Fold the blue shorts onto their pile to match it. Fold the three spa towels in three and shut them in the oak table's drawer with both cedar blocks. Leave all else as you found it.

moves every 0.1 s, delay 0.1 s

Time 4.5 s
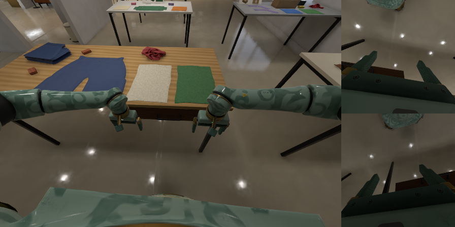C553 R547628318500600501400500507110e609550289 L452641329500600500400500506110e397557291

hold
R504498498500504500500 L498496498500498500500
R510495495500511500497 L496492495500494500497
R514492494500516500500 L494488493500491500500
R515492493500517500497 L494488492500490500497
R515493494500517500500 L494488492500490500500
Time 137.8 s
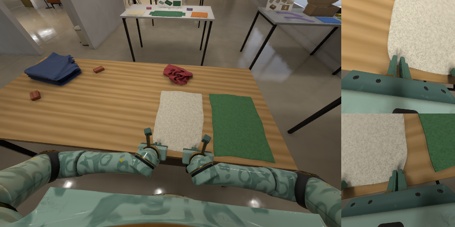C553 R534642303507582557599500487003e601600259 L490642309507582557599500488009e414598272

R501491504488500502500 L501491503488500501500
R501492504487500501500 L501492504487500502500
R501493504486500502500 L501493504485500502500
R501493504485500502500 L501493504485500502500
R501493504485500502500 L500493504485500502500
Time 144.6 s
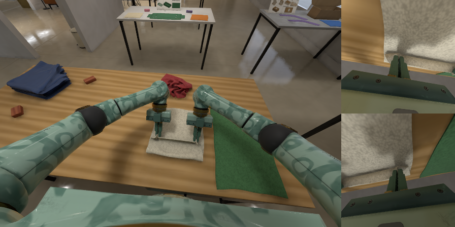C553 R536640312491578437599501486003e579583288 L489640318493578437599499488004e449579300

hold
R501501500
L498500500
L499500500
R502500500500500500510 L499500500500500501510
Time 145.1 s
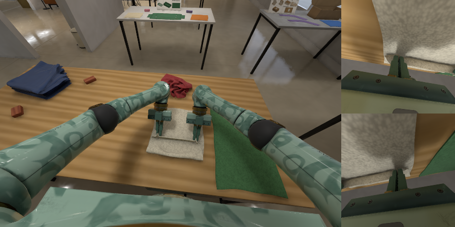C553 R536641313491574434599500487003e576582289 L490641319492574434599500488004e453579300

R502500500500500500505 L499500501500500501504
R502500500 L499500501
R502500500500500499504 L499500501500501500505
R502500501500500499509 L498500501500501500510
R502501501 L498500502
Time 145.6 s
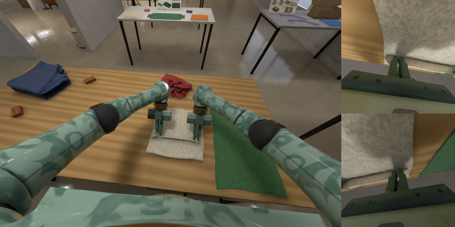C553 R537641314491574434599500487011e576582289 L489641320491574433599500487011e454578300

R503500502501500500509 L499500503501500500509
R504500504502500500500 L498500505502500500500
R504500506502500500510 L498500506502500500509
R504500506502500500500 L498500507502500500500
R504499508504500499500 L499500509504500499503
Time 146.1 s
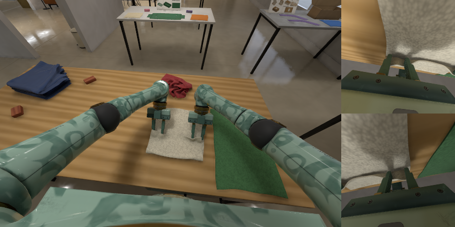C553 R539642316492575435599500487035e576581289 L488642322491575435599500487034e455578300

R504499510507500499500 L499499511507500499500
R503498511509500499506 L500498512509500499503
R503497512509500499500 L500496513510500499500
R503494515511500498500 L501494515511500498500
R503491518514500498500 L503492518513500498500
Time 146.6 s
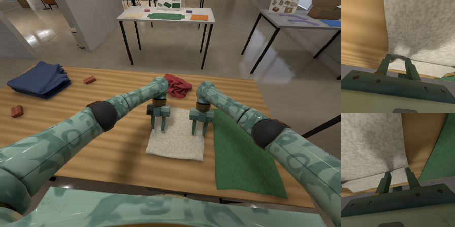C553 R541641321493583445599500487041e579581289 L488641328492583445599501487040e452577301

R502489519515500498500 L504489519515500498500
R503488519515500498500 L503487520516500498500
R502487520515500498500 L503486520515500497500
R503486521516500498500 L504486521515500497500
R502489516512500498500 L503489516512500498500
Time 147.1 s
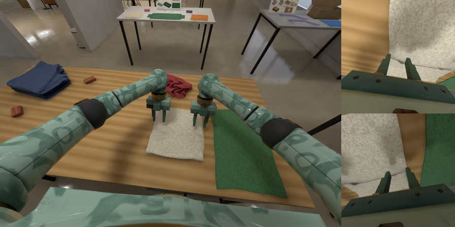C553 R542635333496596472599500487041e586579289 L489634340496596471599500487040e443575302

R501494507506500499500 L502494507
L500499501502500500500
L500500500
hold
hold
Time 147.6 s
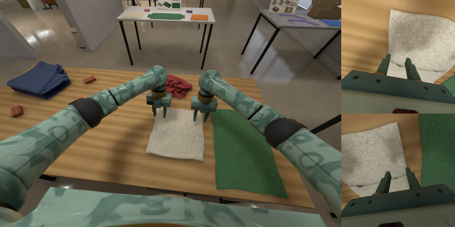C553 R543632336497598480599500487041e586579288 L490632343497598480599501487040e442575302

R501503510504500500500 L501503510503500499500
R502507521508499499500 L502507521507500499500
R501509526509499499500 L502509525509500499500
R501508526509500499500 L503508525510500498500
R501507524510500499500 L503508523510500498500
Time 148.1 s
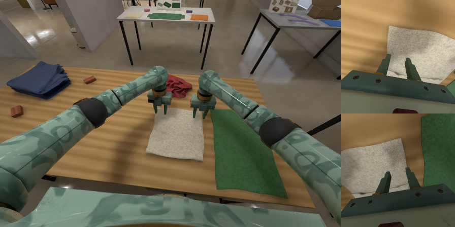C553 R543636346499600491599500487041e582579289 L491636353499600491599500487040e446575302

R501507523510500499500 L503508522510500498500
R502507519508500499500 L502507518508500499500
R501507515505500499500 L501507514505500500500
R501507512504500499500 L502507511504500500500
R501507510504500499500 L502507509504500499500
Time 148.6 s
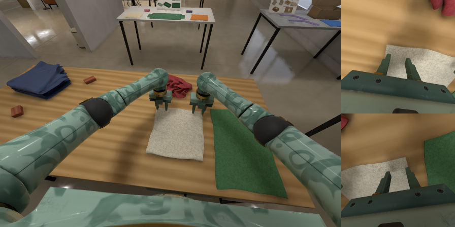C553 R544640355500600501599500488041e579579290 L492640361500600501599500487040e449575302

R501506509504500500500 L501507507504500499500
R501507508504500500500 L501507506503500499500
R501508505 L501508504
R500508502 L501508502501500500500
R500505501 L500505501
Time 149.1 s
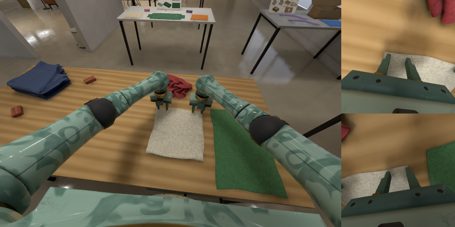C553 R544644359501600507599500487041e575579291 L492644365501600506599500487040e453575302

hold
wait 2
L500500499
R500501499 L500501499
R500502499 L500502499
R500502499 L500503499
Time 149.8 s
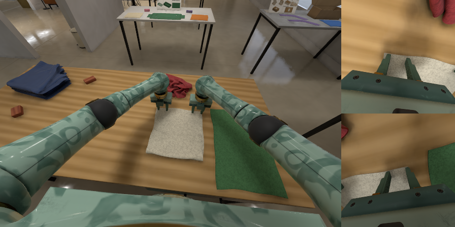C553 R544645359501600507599500487041e575579291 L492645365501600506599500487040e453575302

R500503500 L500503499
hold
hold
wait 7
L500503500
hold
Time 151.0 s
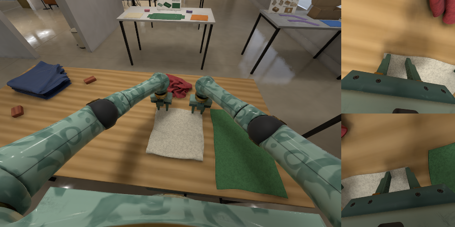C553 R544645359501600507599500488041e575579291 L492645365501600507599500487040e454575302

hold
hold
R500502500500500500496 L500503499500500500497
R499502500 L501503499
R498502500500500500494 L501503499500500500494
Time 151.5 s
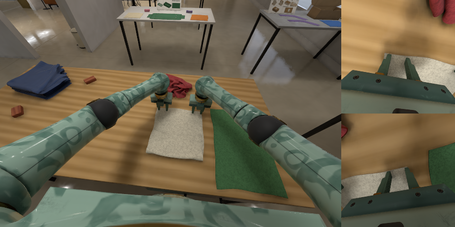C553 R544645359501600507599500488037e575579291 L493645365500600507599500487037e454575302

R498503500 L502502499
R498503500500500500495 L502503499500500499494
R498502500 L502503499
R498502500500500500495 L502503500500500500495
R498503500 L502503500
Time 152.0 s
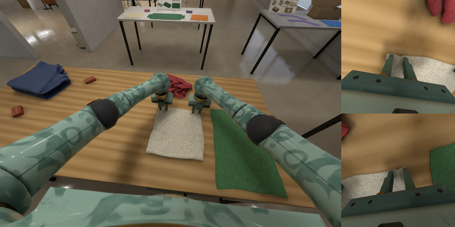C553 R543645360501600507599500488022e574579291 L494645365501600507599500487022e454575302

R498503500500500500494 L502503499499500500494
L503503499
R498502500500500500495 L502502499500499500494
R498503500 L502503499
R498503500500500500497 L501503500500500500497
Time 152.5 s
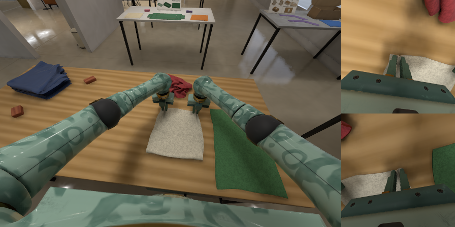C553 R542645360501600507599500488011e573579291 L495645365501600507599500487011e456575302

R498502500 L502503499
R498502500499500500495 L501503500
R497503500 L501503500
R498503500500500500500 L502502499
hold
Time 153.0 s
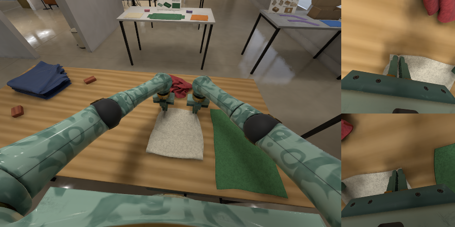C553 R541646360501600507599500488004e571578292 L496645365501600506599500487006e457575302

L501503500500500500495
hold
hold
hold
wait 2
R500496497506500499500 L499496498506500499500
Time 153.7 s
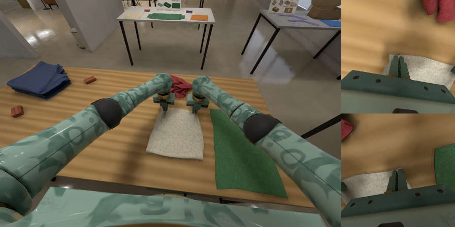C553 R541646360501600507599500488004e571579292 L496645365500600506599500487004e457575302

R500489494511500498500 L498489496512500498500
R500485492514501498500 L497485493514500497500
R500484491514501498500 L498484492514500497500
R500486491513500498500 L498486492513500497500
R500487491512500498500 L498487492513500498500
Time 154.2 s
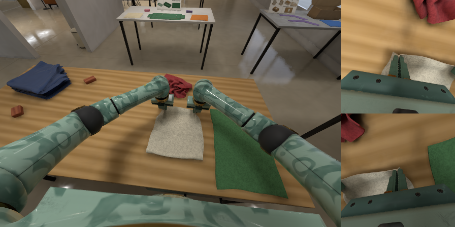C553 R541638356504595530599500487004e586585285 L495639362504595530599500487004e438581298

R500487491512500498500 L498487491513500498500
R500488490513500498500 L497487490512500498500
R499487490513500499500 L497488491512500498500
R499487490513500499500 L497488491513499499500
R500487491512500498500 L497487491513499499500
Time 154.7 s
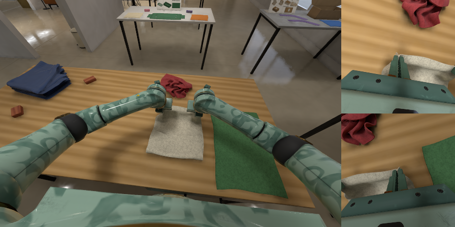C553 R540631351506585552599501487004e594588278 L494632357507585552599500487004e427584293

R500489491511500498500 L498488491512500498500
R500493494508500498500 L499492494507500499500
hold
R501500500
L499500501500500500500
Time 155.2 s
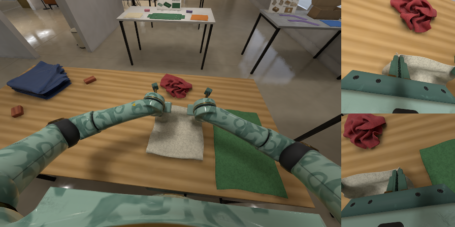C553 R540628349507579561599500488004e597590276 L494628354508579561599500487004e423586291

L499500500
hold
B499500500
B491500500
B477501500
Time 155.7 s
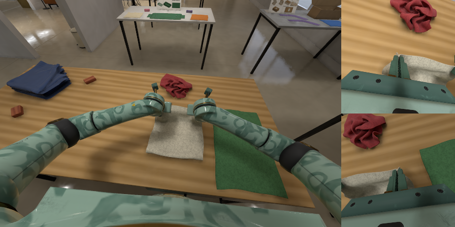C553 R540628349507579561599500488004e597590276 L494628354509579561599499487004e423586291

B463502500
B452503500
B447503500
B448503500
B454502500
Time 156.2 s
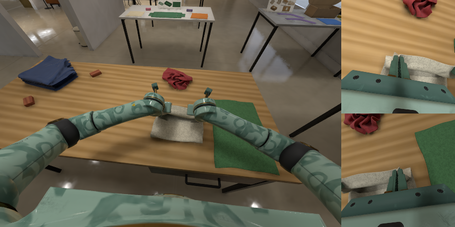C553 R540628349507579561599500488004e597590279 L494628354509579561599499487004e424586294

B465502500
B480501500
hold
hold
hold
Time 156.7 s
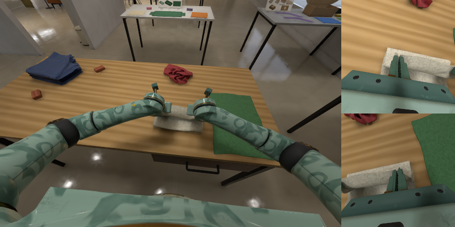C553 R540628348507579561599500488004e596590275 L494629354509579561599499487004e423586290

hold
hold
hold
R500501500500500500500 L500501500500500500500
R500503496503500499500 L499503496503500500500
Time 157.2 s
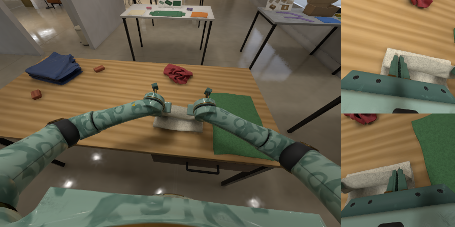C553 R540628349507579561599500488004e597590275 L494628354509579561599499487004e423586291

R499505491506500499500 L498505492507500499500
R499506489508500499500 L498506490508500499500
R499506490508500499500 L498506490508499499500
R499507490508500499500 L498507491508499499500
R499507489508500499500 L498507490508500499500
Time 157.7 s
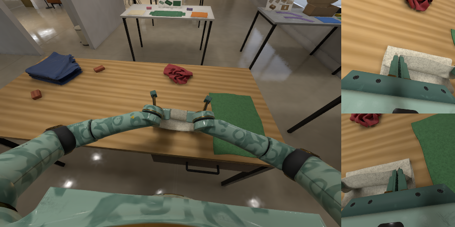C553 R539632344508570571599501488004e598594270 L493632350510570571599499487004e420590286

R499506490508501498500 L498507490508500499500
R499506490508501498500 L498506490508500499500
R499507490508500499500 L498507490508499499500
R499507489508500499500 L498506490508499499500
R499506489508500499500 L498506490508500500500
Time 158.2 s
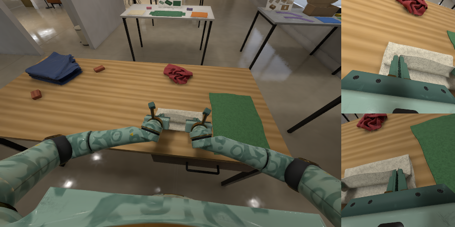C553 R539635339510559580599500488004e599597266 L493635345511560580599499487004e418594281

R499506489508500499500 L498506490508500500500
R499507489508501498500 L498506490508499499500
R500506490507501498500 L498506490508499499500
R499503494504500499500 L498504494505500499500
R500501498502500500500
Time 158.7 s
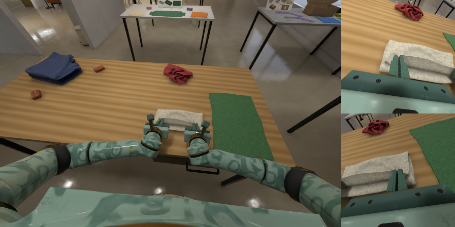C553 R538638334511547587599500488004e599600260 L492638340512547587599500487004e417598275

L499500500
hold
R501499500500500500510 L499499500500500500510
R501499499500500500504 L499500500500499501504
R500500498500500500497 L499500499500499501507
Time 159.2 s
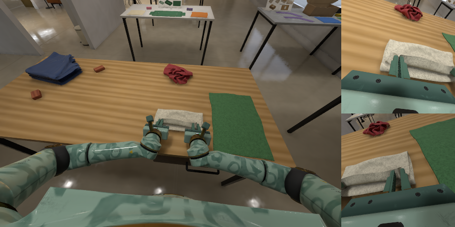C553 R538638333511547588599500488009e599600260 L492638339511547588599500487004e417598274

R500500498 L499500498500500500500
R501500498500500500505 L499499498500500500512
R501500497 L499500497
R501500496499500500509 L498500497500500500519
R502500495 L497500495
